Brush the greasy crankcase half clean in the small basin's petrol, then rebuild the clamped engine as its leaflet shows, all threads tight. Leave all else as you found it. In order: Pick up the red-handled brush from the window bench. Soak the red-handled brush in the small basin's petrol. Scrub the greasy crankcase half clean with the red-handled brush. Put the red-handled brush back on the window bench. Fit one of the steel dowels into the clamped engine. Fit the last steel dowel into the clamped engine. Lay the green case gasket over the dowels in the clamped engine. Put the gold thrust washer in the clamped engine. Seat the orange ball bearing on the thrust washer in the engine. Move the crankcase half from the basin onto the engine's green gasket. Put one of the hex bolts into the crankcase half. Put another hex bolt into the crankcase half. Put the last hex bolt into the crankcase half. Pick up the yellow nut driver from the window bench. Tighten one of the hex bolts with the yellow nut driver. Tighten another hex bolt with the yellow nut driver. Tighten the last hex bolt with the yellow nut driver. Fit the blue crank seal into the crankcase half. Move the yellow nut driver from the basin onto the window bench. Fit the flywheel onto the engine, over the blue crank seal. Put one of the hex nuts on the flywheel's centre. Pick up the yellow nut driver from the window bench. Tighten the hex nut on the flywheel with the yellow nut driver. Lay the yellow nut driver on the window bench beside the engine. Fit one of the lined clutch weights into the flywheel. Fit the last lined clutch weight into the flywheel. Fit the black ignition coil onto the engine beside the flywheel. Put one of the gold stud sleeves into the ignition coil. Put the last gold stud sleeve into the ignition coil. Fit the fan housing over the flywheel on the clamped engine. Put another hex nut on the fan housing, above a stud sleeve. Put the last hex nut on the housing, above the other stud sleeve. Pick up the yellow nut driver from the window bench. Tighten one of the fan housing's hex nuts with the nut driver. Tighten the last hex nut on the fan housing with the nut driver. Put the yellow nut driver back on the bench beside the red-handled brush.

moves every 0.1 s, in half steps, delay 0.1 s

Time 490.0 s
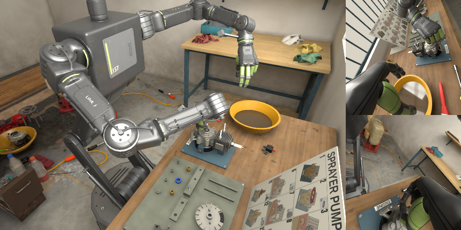C537 R524640422497599512490488599000t517535606i519555608m507545563r490543556l478542551e464601361 L572611463500600499500501600077t515499624i524408625m506407625r490459566l479461560e531558549

hold
R498500500
hold
R498500500
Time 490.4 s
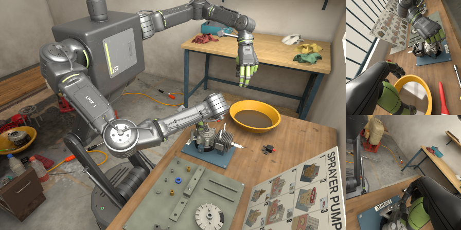C537 R524640422497599512490488599000t517535606i519555608m507545563r490543556l478542551e464601361 L572611463500600499500501600077t515499624i524408625m506407625r490459566l479461560e531558549

hold
hold
hold
R496506500
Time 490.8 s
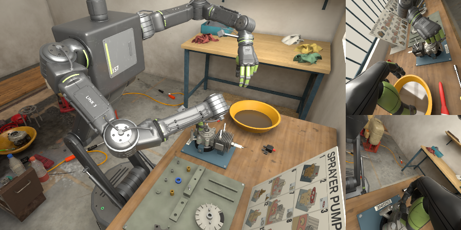C537 R525640422497599512490488599000t517535606i519555608m507545563r490543556l478542551e464601361 L572611463500600499500501600077t515499624i524408625m506407625r490459566l479461560e531558549

R496514500
R498510498
hold
hold
